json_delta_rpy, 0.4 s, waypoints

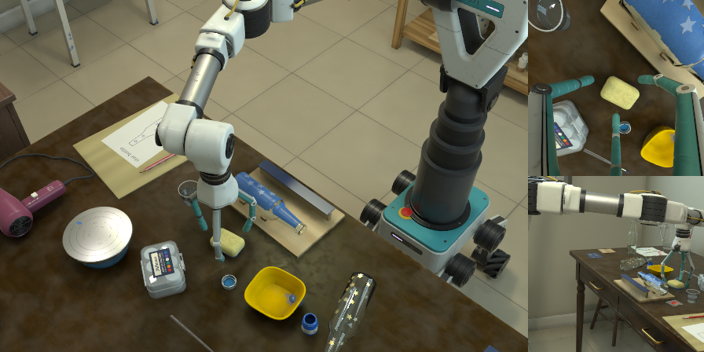R 702 -169 28, 0 -1 -100, -19 98 -1, 92, tips 0 -52 199, 45 26 199, -46 26 199. Camera 1181 463 1087, -47 -48 -74, -70 72 -3

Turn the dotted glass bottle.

{"arm": {"position": {"x": -30.3, "y": -3.1, "z": 65.5}, "rotation": {"roll": -4.7, "pitch": -4.4, "yaw": 16.3}, "thumb": {"thumb_x": 0.0, "thumb_y": 0.0, "thumb_z": -0.1}, "index": {"index_x": 0.4, "index_y": 0.1, "index_z": 0.0}, "middle": {"middle_x": -0.4, "middle_y": 0.1, "middle_z": 0.1}}}
